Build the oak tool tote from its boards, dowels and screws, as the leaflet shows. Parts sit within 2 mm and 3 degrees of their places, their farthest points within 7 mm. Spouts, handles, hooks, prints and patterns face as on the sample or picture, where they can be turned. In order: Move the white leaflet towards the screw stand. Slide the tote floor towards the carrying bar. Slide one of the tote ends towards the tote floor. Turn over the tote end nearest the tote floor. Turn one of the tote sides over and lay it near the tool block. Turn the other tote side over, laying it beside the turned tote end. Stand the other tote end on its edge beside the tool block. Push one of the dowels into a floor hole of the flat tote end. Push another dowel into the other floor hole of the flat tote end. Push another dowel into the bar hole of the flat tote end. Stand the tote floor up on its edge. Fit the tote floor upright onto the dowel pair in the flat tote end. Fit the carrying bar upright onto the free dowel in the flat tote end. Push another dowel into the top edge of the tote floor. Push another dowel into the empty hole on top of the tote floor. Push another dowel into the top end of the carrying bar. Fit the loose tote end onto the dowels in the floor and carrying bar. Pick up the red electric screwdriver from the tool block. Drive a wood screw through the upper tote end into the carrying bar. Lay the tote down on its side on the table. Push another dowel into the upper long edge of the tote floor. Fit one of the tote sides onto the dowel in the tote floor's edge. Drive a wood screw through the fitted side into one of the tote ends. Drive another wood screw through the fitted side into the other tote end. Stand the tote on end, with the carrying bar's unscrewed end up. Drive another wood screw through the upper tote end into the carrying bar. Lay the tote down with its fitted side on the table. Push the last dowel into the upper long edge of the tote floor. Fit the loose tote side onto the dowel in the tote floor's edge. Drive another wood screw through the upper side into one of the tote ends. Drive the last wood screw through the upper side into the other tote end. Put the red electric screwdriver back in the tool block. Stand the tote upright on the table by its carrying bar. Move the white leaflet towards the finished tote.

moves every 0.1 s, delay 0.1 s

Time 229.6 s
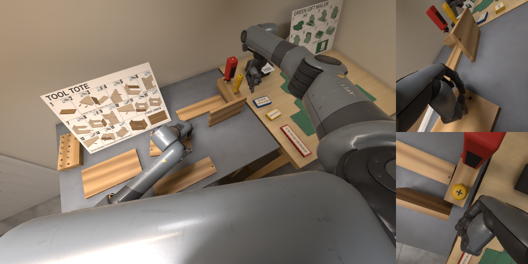C563 R564636376512552415491585551000t523544580i524547624m506544575r487540567e568567318 L485664328501600505457505410000t517465607i525447609m506455564r486457556e419619232 E491562

Lt501497499
L500500500501500500500
L502501500503500500500r500500501
L502502499504500501500
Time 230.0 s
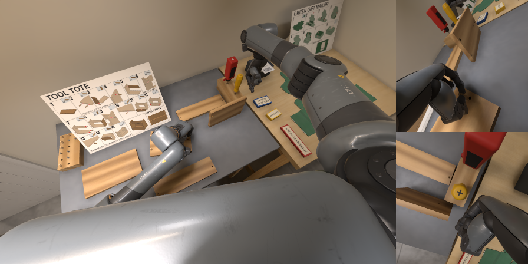C563 R564636376512552415491585551000t523544581i524547624m506544575r487540567e568567318 L485664328501600506457506410000t517465607i525446609m506455564r486457556e420619232 E491562

L502502499503500501500
L502503499502500500500
L501504500
L500504501
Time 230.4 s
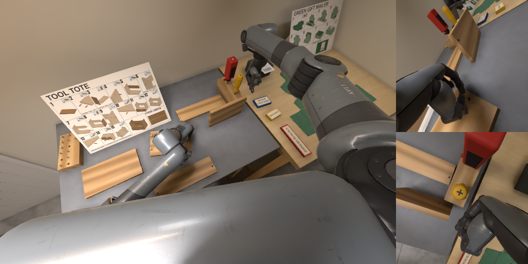C562 R564636376512552415491585551000t523544580i524547624m506544575r487540567e568567318 L486665328501599510457510410000t517465607i525446609m506455564r486457557e420619230 E491562

L499504502
L499503502
L500503501
L500503500
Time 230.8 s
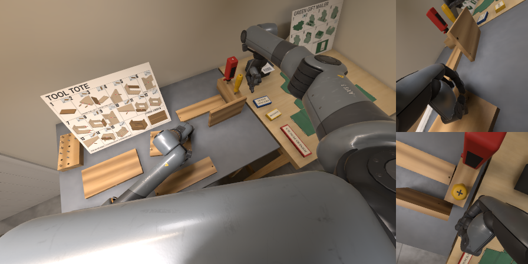C563 R564636376512552415491585551000t523544580i524547624m506544575r487540567e568567318 L486667328501599510457510410000t517465607i525446609m506455564r486457557e421619230 E491562

L500504499
hold
hold
Lt501496499i499505497
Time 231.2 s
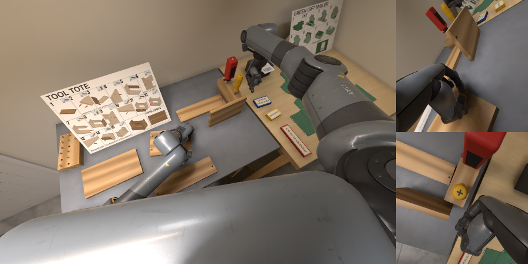C562 R564636376512552415491585551000t523544580i524547624m506544575r487540567e568567318 L486668328501599511457510410000t517465607i525446609m506455564r486457557e421619230 E491562

Lt502495498i500506496r500500499
Lt501496498i499505497
Lt501499499i500502499r500499500
Lt500501500i500499500r500500501
Lt500502500i500498500
Lt500502500i500498500
Lt500503500i500498500
Lt500503500i500496500
Lt500501500i500497500
